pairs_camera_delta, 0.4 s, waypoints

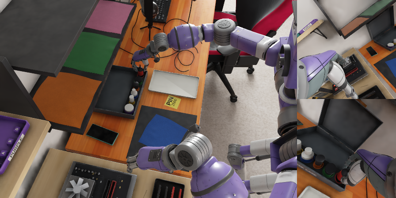R -44 -161 1392, 1 57 82, -97 -18 14, 23, tips 15 27 125, 24 65 126, 6 64 125, -11 43 55. L 9 204 792, 1 57 82, 97 18 -14, 96, tips 15 12 123, 21 -106 124, 4 -106 125, -13 -107 122. Base. Camera 1128, -1 -57 -82

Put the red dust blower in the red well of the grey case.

R: position x=+0 y=+8 z=+11 rotation rx=-0.4 ry=+0.0 rz=+0.3 grip=-14 thumb thumb_x=+1 thumb_y=+15 thumb_z=-3 index index_x=-1 index_y=-9 index_z=-2 middle middle_x=+0 middle_y=-6 middle_z=-3 ring ring_x=+0 ring_y=+0 ring_z=+0 | L: position x=+0 y=+0 z=+1 | base forward=+0 left=+0 turn_left=+0.0
